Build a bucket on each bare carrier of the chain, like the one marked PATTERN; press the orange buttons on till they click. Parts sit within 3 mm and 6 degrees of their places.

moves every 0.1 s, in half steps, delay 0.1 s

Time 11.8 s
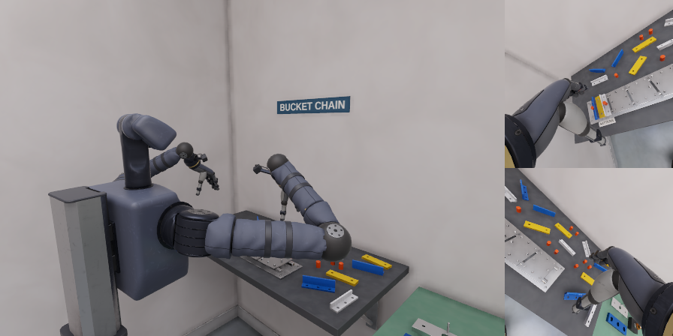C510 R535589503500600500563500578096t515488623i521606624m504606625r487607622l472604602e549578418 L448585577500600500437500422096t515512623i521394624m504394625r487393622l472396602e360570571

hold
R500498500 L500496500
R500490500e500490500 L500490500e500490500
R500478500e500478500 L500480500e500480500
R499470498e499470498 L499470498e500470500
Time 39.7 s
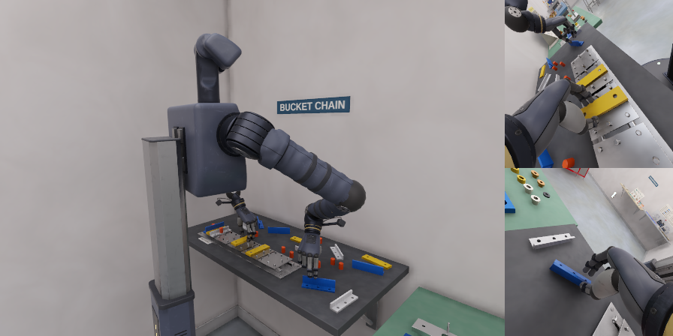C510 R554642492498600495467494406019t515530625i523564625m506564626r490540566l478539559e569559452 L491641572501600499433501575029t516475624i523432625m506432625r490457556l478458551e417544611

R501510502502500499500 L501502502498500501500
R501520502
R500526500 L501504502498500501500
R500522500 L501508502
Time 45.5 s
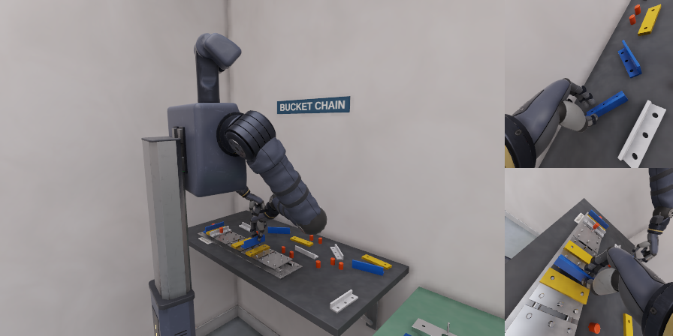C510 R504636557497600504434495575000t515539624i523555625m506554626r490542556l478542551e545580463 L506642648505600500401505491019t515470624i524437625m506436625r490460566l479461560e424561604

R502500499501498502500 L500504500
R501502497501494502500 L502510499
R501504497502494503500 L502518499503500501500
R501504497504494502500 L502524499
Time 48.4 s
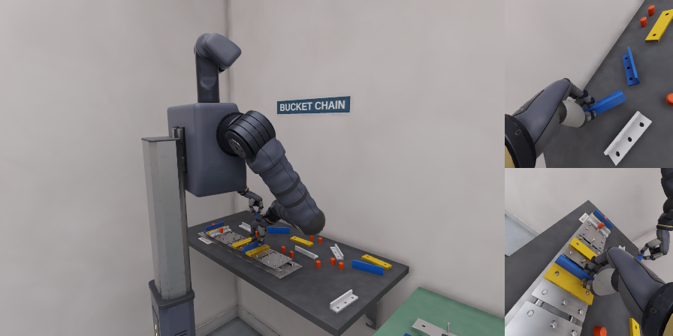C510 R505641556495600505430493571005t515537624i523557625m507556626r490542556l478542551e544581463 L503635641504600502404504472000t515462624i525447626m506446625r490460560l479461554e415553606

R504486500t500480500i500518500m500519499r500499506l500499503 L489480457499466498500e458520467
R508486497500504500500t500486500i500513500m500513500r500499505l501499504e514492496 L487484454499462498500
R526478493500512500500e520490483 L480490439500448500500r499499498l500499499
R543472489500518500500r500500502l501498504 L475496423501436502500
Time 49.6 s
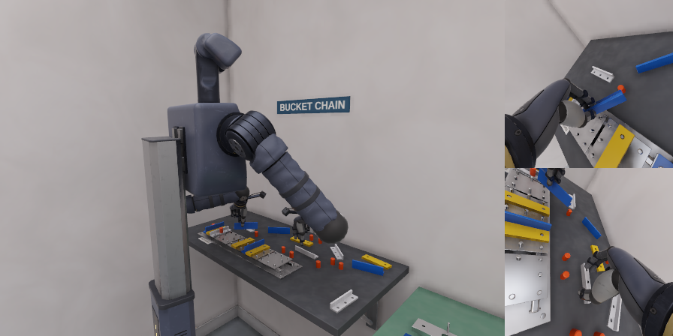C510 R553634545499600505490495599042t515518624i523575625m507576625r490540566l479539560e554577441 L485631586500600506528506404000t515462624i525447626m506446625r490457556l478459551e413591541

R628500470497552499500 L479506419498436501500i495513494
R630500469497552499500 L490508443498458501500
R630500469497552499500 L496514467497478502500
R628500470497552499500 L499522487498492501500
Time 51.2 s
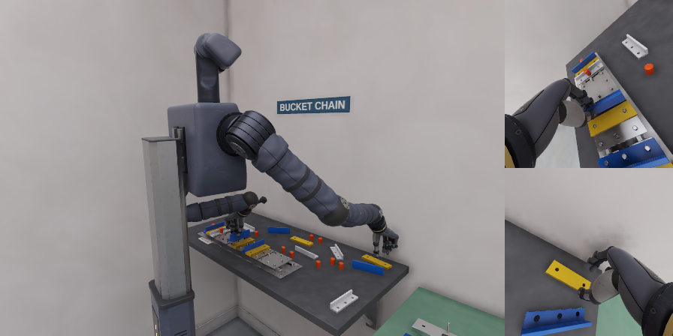C510 R630642527501600500582499557042t515518624i523575625m507576625r490540566l479539560e559571455 L480636570496600504567505426000t514462624i523447626m506446625r490457556l478459551e423592522

hold
hold
R500504500 L500500500503498498500
R500510500 L500502500507496496500
R498518501 L501504497507496496500e492500505
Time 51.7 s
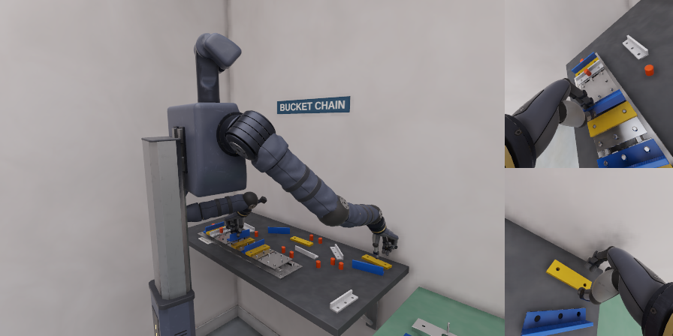C510 R630643527501600500582499557042t515518624i523575625m507576625r490540566l479539560e559571455 L480636570497600505568506426000t514462624i523447626m506446625r490457556l478459551e423592522

R498526501 L499504498507496496500
R498530501 L498508501e494500509
R499528503 L500510500
R500522500 L500508500
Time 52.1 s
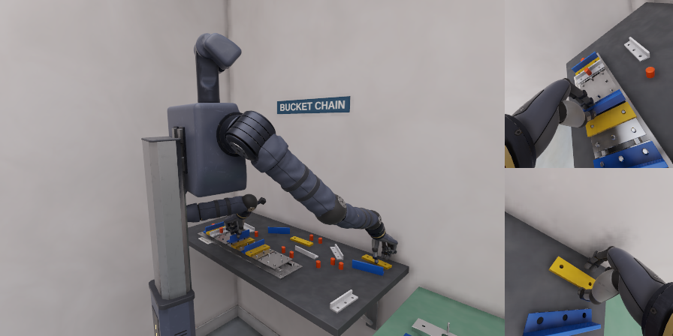C510 R630648527501600500582499557042t515518624i523575625m507576625r490540566l479539560e558571459 L480638570499600509569507428000t514462624i523447626m506446625r490457556l478459551e422592523

R498514501 L500506500
L500504500
hold
hold
R501502497500502500500t500505500i501496500m500495500 L500504500
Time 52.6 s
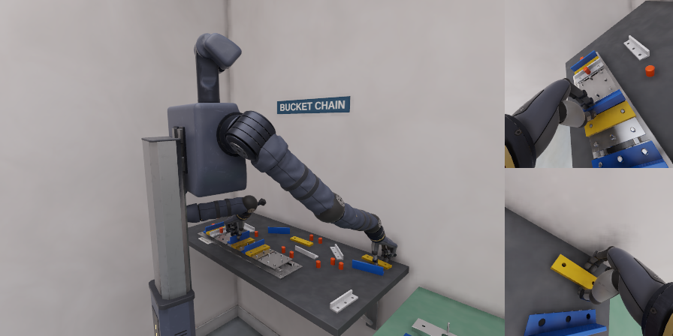C510 R630651528501600500582499557042t515518624i523575625m507576625r490540566l479539560e558570462 L480639570499600509569507428000t514462624i522447626m506446625r490457556l478459551e422592523

R501504497 L500508500
Ri500496500m500495500 L500510500
Rt500504500i500496500m500495500 L500508500
Rt500504500i500496500m500496500 L500506500
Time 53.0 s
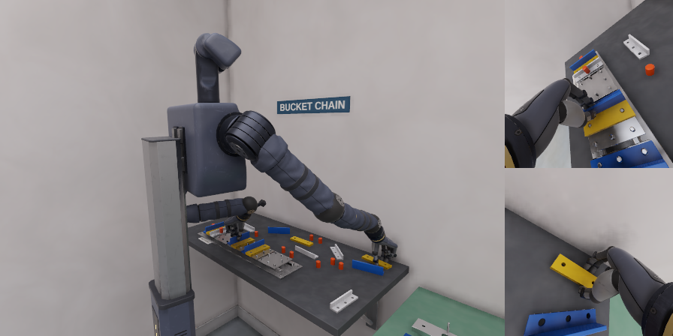C510 R630651527501600500583499556035t515521624i524572625m507571625r490540566l479539560e558570462 L480640570499600509569507428000t514462624i522447626m506446625r490457556l478459551e422592523

Rt500504500i500496500
Rt500505499i500499500m500498499
Rt501514497i499496499m499494498r500500498l500500498
Rt502523494i499491498m499490496r500500497l501500497
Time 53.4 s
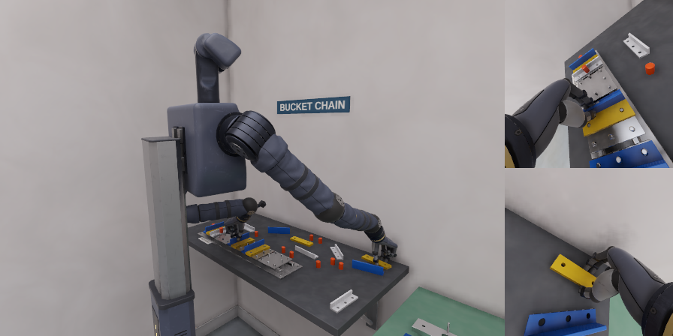C510 R630651527501600500583499556032t515522625i524568625m507568626r490540566l479539560e558570462 L480641570499600509569507428000t514462624i522447626m506446625r490457556l478459551e422592523

Rt502524493i499490497m499489496
Rt502524493i499488497m500487495r500500497l501501497 Lt503482493i499510496m499509495
R500500500r500500497 L500502500t501494498i500503499m500503499
R500496500l501500498 Lt500501500i500499500m500499500
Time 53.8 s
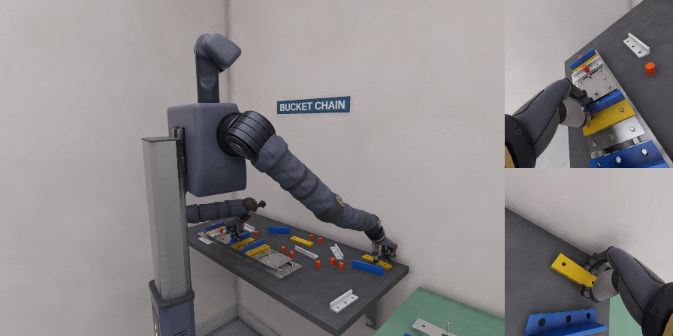C510 R630651527501600500583499556029t515524624i524568625m506568625r490540563l479539557e558570462 L480641570499600509569507428000t514462624i523447626m506446625r490457556l478459551e422592523

R500488500t502524493r500500497l500500498 Lt500502500i499498500m500498500
R496476500502498499500 L500500500t500499500i499500500m500499500
R479452501500490500500r500501497l500500498 L503490501500502500500t500501500i499499500m500499500
R456434502500478500500e507508425 L508478502500506500500t500506500i500492500m500494500r500501501l500501501
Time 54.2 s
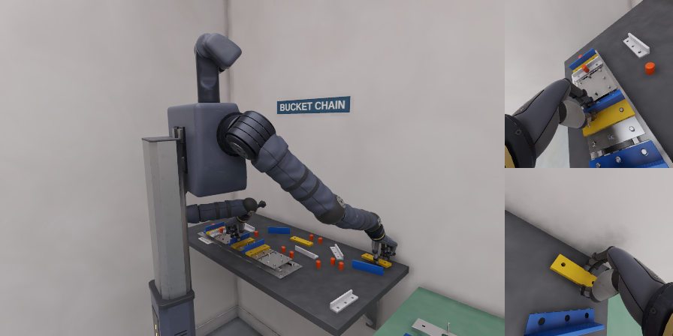C510 R629649527501600501582499557028t515524624i524568625m507568625r490540559l479540554e558571459 L480641570499600509569507428005t514464625i523445626m506444625r490457556l478459551e422592523

R424442503500464500500r500501498l500501498e503508415 L528466506500518500500t501516499i501483499m500486500r500501502l501502503
R396462504501452502500 L552462512498532501500t501518499i501482499m500482500r500502506l501502505
R379482508501444502500 L581476519497548502500t501513500i501486500r500501504l501501503
R373494510500440500500r500501499l500501499 L603492527496562500500i500494500r500503504l500500502e534514568
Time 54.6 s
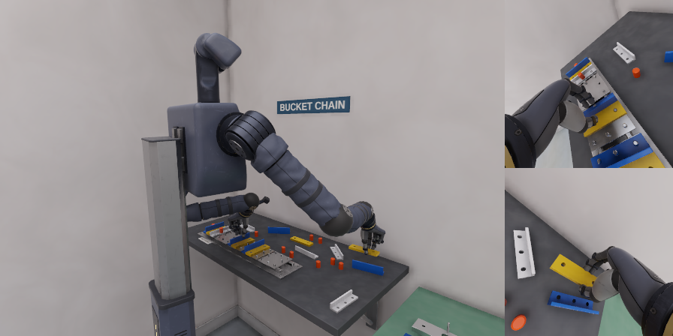C510 R614637528501600501566498575028t515524624i524568625m507568625r490541557l478540552e558574441 L487635571500600509559507419030t515476624i523431625m506432625r490458558l479461554e424593527

R372502511498438501500 L616500530496570500500t500501500i500498500r500502503l500500502e539510580
R370502512499438503500 L621500530497574502500r500501503e544506581
R369500510501440502500 L623500529497574502500r500500502e547500593
R369500507501440502500 L623500529496574500500r500500502l500500502e551492595
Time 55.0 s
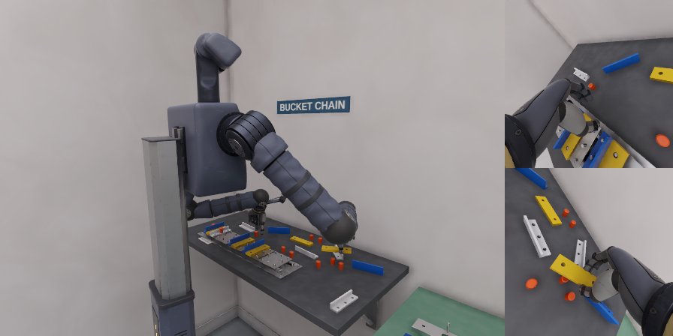C510 R590636530501600501531499595028t515524624i524568625m507568625r490542556l478541551e556574431 L508634577502600505518505402042t515482624i523425625m506425625r490461563l478461556e433596543

R369500507499438503500 L624500530497576502500r500500502e555486586
R371500509499438503500 L621500530497574502500r500499501e559480578
R372500511501438502500 L613500528498568501500r500499501l501500501
R373500510500440500500 L598502523498560501500
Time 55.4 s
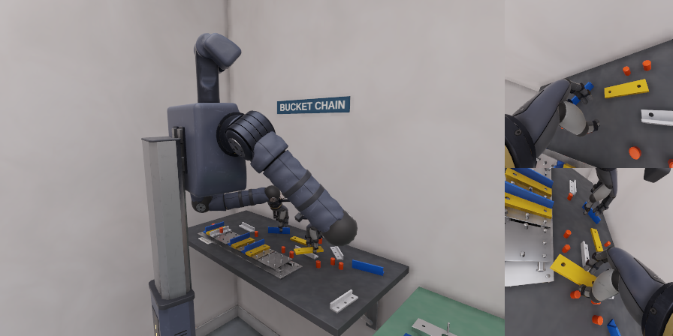C510 R557636531500600501480499598028t515524624i524568625m507568625r490542556l478541551e556574430 L538634584501600502456502410042t515481624i523425625m506425625r490461565l478461559e446593562

R379500508500444500500 L569510515497542499500
R396500507501450502500 L541518509497526499500
R423502506501464502500 L519530504499512498500
R453508504498478501500 L506536501499504498500
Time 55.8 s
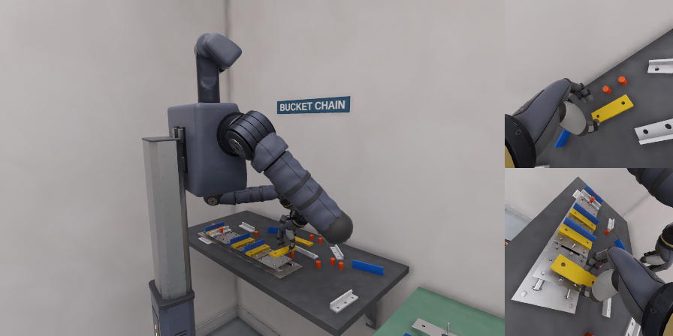C510 R534636533500600501445499584028t515524624i524568625m507568625r490542556l478541551e555576437 L554635588500600501430501428042t515481624i523425625m506425625r490460566l479461559e456589571

R478516500498488501500 L501528497
R493520500 L499514498
R499516498 L500506500
R500510500
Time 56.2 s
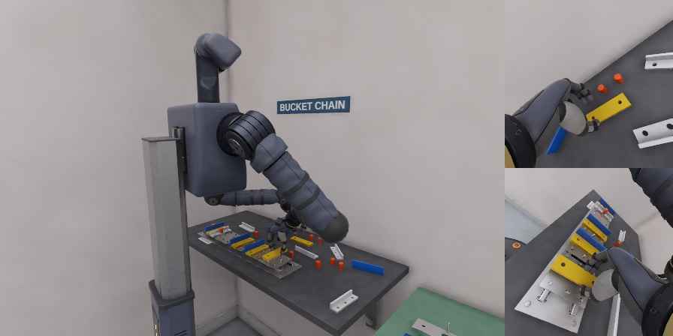C510 R525640533500600501433499574028t515524624i524568625m507568625r490542556l478541551e554577440 L555642588500600500427500431042t515481624i523425625m506425625r490460566l479461559e456589570

hold
hold
hold
R501502502500502500500 L499504498
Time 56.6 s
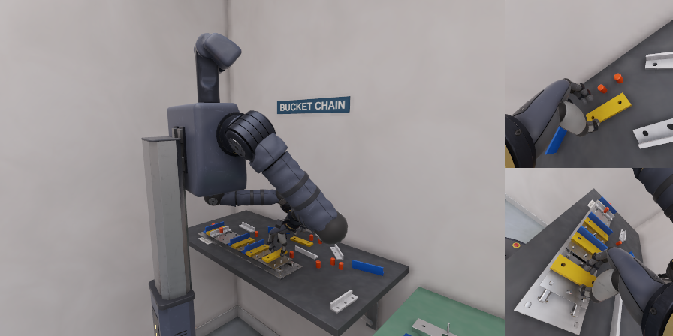C510 R525641533499600501433499574028t515524624i524568625m507568625r490542556l478541551e554577440 L555642588500600500428501431042t515481624i523425625m506425625r490460566l479461559e456589570

R502504503498502501500 L499510498
R501508502 L497520499502500499500
R501510502 L498526501
R500510500 L498530501
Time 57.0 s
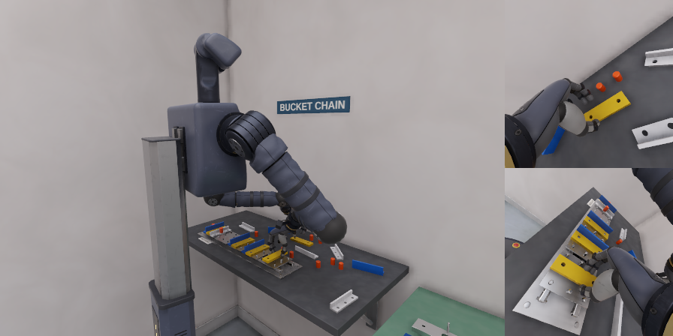C510 R525642534499600500434499575028t515524624i524568625m507568625r490542556l478541551e553578441 L555645588501600501428501431042t515481624i523425625m506425625r490460566l479461559e456589569

R500510500 L500530500
R499510498 L499524498
R500506500 L500514500t500497500i500504500m500504500
L500506500t500496500i500505500m500505500
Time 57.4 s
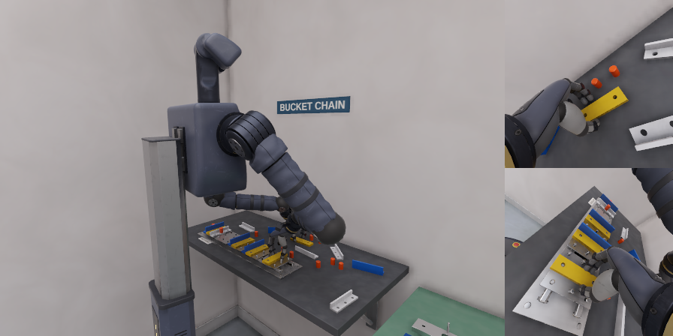C510 R525644534499600500434499575028t515524624i524567625m507567625r490542556l478541551e553578441 L555651588501600501428501431042t515481624i523425625m506425625r490460566l479461559e456590568

hold
L500500500t500496500i500505500m501505500
Li500505500m501505500
Lt500497500
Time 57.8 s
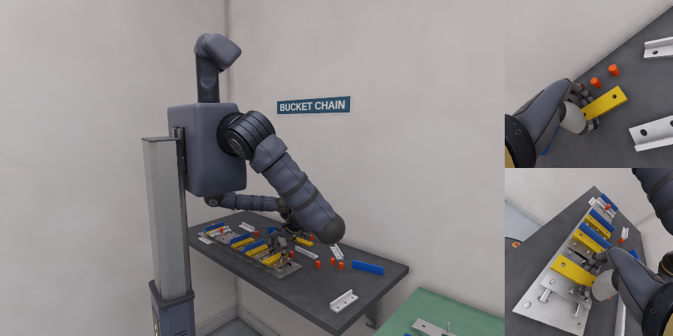C510 R525645534499600500434499575028t515524624i524567625m507567625r490542556l478541551e552578441 L555651588501600501428501431032t515478624i523431625m506430625r490460566l479461559e457590568

Lt500493499i500503499m500503499r500500499
Lt501483496i499506498m499506497r500500497l500500498
Lt502475493i499510497m499510496
Lt502477493m499510496r500500497l501500497
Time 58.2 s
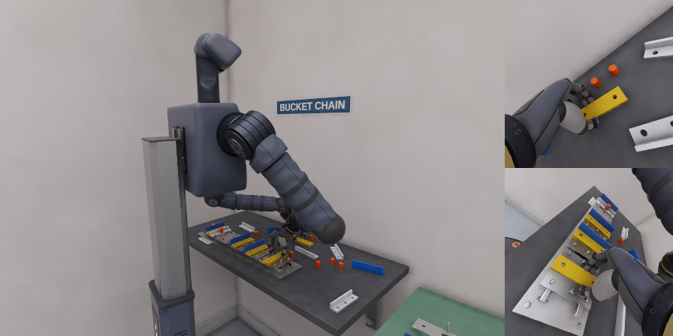C510 R525645534499600500434499575028t515524624i524567625m507567625r490542556l478541551e552578441 L555651588501600501428501431030t515476624i523432625m506432625r490460564l479461558e457590568

Lt502476493i499512497m499512496r500500497
Rt502519495i498491498m499491497r499501500 Lr500500497l501499498
R500502500t501506499i499497499m500497499r500501500 L500498500r500500497l500500498
Rt500499500i500501500m500501500r500499500 L499496498r500500497l500500498
Rt500498500i501502500m500502500r500499500 L497488499500498500500
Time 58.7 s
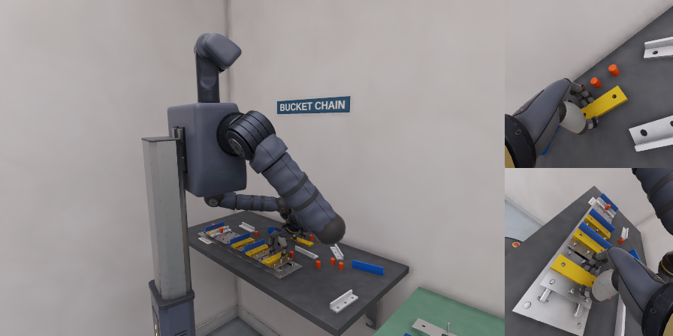C510 R525645534499600500434499575029t515524624i524568625m506568625r490543556l478541551e552578441 L555651588501600501428501431029t515476624i524432625m506432625r490460561l479460555e457590568

R500498500t500497500i501503500m500503500 L496476500500496500500r500499497l500499498
R500488500t500496500i500504500m500504500 L481452500500490500500e482500509
R502476499500502500500t500501500i499496500m500495500r500499510l501498509 L458432498500480500500e465502505
R511466495500506500500t500501500i499495500m500495500 L427430497500464500500r499499499l500499499e450510489
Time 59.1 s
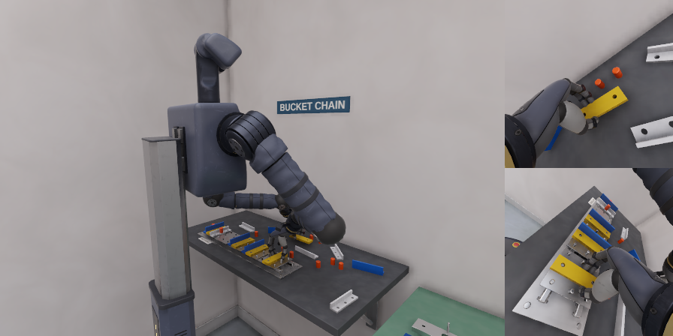C510 R525644534499600500434499575034t515521624i525570625m507570625r490542556l478541551e553578441 L554647588501600501429501429029t515476624i524432625m506432625r491460558l479460553e454590568

R523466492500510500500r500499508 L400444495500450500500
R554478484502522499500t500502500i500499500m500499500 L382466497499442503500
R588492477503536501500t500511498i500496499m500496498r500500499l500500499 L375486497499438503500r500498499l500499499
R612500471501546502500t500503500i500497500m500498500r500500501l500499500 L374498495500436500500
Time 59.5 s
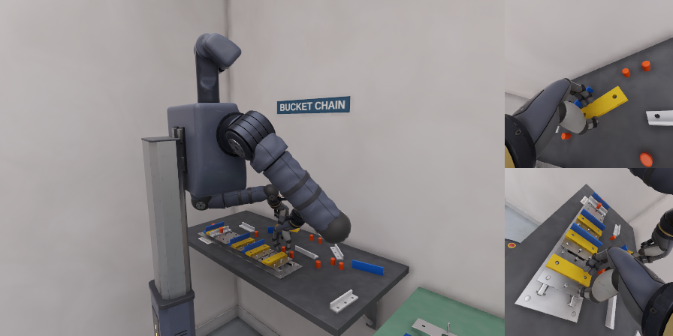C510 R532637532499600501441499581030t515522624i524566625m507566625r490540566l479539560e555576436 L533633587501600501459501409029t515476624i524432625m506432625r490459557l478459552e441593563

R624502468501552502500t500504500r500500501 L374502495500434500500e433504448
R629500468503556501500t500502501r500500501l500500501 L371502495499434503500e437498450
R631500467502556499500t500504499i500498499m500498499r500500499l500501500 L369502496499436503500
R629500468502554499500t501514496i499493498m499493497r500500497l500501498 L370502497501436502500
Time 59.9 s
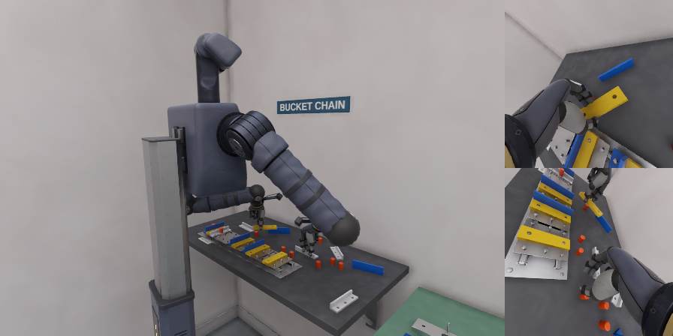C510 R559637526498600502477497597022t515527624i524564625m507564625r490540566l479539560e557572425 L505633586500600501506501400029t515476624i524432625m506432625r490457556l478458551e426594551

R629500468502554499500t500503500i500499500m500498500r500500499l500500499 L374502495501436502500
R631500467501556497500t501509498i500497499m500496499r500500498l500500498 L384500496499440503500e452486447
R629500468501556497500t499494502i501505501m500504502r500500502l500500501 L398502496499448503500e460486456
R622500472502552499500 L425508498501462502500e473490465
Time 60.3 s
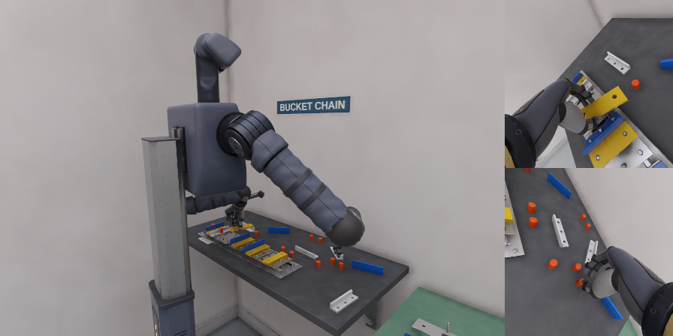C510 R584637519500600504513496599010t516535623i523560624m506560624r490540565l478539559e557570421 L481633585500600501546501411029t515476624i524432625m506432625r490457556l478458551e414591538

R613500476502546499500t499493502 L454518498500476500500
R585504481501536497500i500501501 L478526500
R554508487501524497500 L493532500499496503500
R526516496501512497500 L498526501
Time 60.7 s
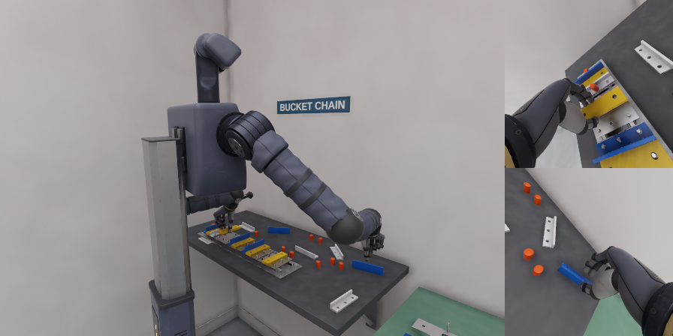C510 R612637513502600505551495586019t515530624i524564625m506564625r490540566l478539559e558571424 L466636585500600501567500425029t515476624i524432625m506432625r490457556l478458551e409589533

R509520499 L501516502
R500518500
R498510501
R498504501
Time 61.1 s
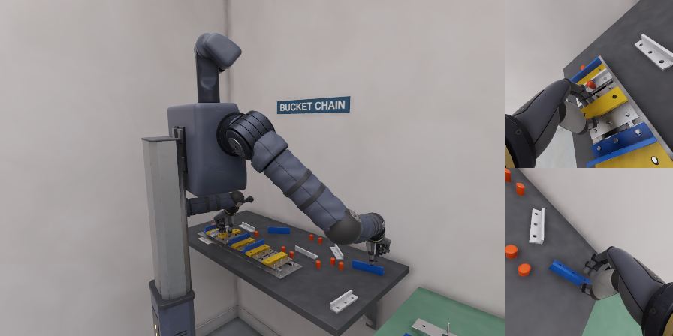C510 R615641512503600505556494583019t515530624i524564626m506564625r490540566l478539559e558572426 L466640585499600500567501426029t515476624i524432625m506432625r490457556l478458551e410590532

hold
hold
hold
R500504500 L498500501501502497500
R498510501498500501500 L498502501502502496500
